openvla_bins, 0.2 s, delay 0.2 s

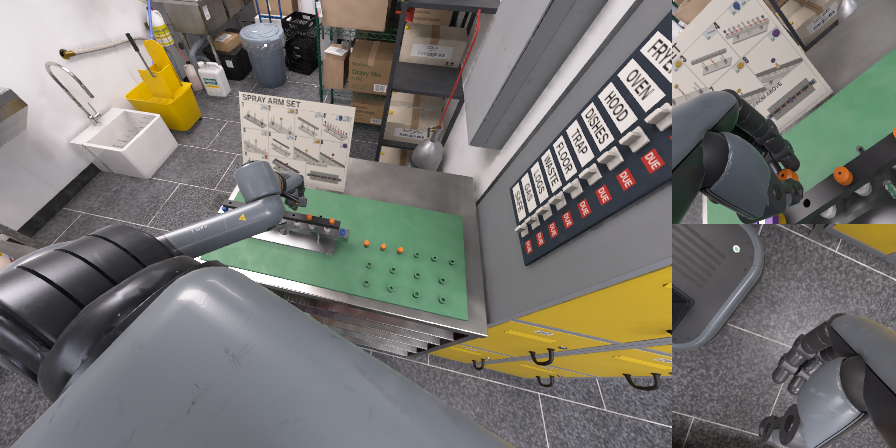R 272 725 625, -40 90 16, 31 -3 95, 32, tips 17 23 124, 26 71 125, 6 71 124, -15 71 121. L -114 -61 697, -1 54 84, -25 82 -52, 7, tips 17 -35 123, 24 -58 125, 6 -58 124, -14 -43 56. Base. Head 31 57. Camera 1618, 0 -54 -84

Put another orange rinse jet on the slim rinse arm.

128 128 128 128 128 128 83 128 128 128 128 128 128 128 128 128 128 128 128 127 132 133 128 128 129 0 128 128 128 128 128 128 128 127 128 128 128 128 128 128 128 128 128
